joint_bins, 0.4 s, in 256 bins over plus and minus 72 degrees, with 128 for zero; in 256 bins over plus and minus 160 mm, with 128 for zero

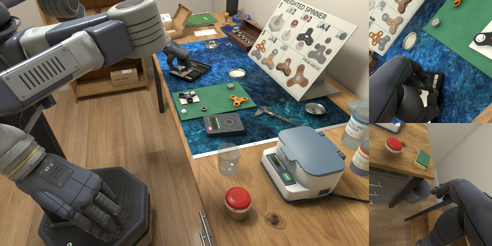R joints 11 100 89 124 -65 -100 -112, 267 -470 187, 0 0 -100, 94 -34 0, 96, tips 15 -12 123, 21 106 124, 4 106 125, -13 107 122, -28 104 102. L joints 75 39 -83 111 29 -76 16, 469 254 45, -1 5 -100, -99 10 1, 1, tips 18 -34 106, 19 -57 108, 6 -43 66, -10 -41 59, -21 -41 53. Torso joints 503. Base. Camera 429 -732 594, 3 76 -65, 100 -9 -5

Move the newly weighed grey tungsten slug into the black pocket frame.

128 128 128 128 128 128 128 255 128 128 128 128 128 128 128 128 128 128 128 128 128 128 128 89 130 133 125 109 114 155 0 128 128 128 128 128 128 128 127 127 127 127 127 128 128 128 128 128 128 128
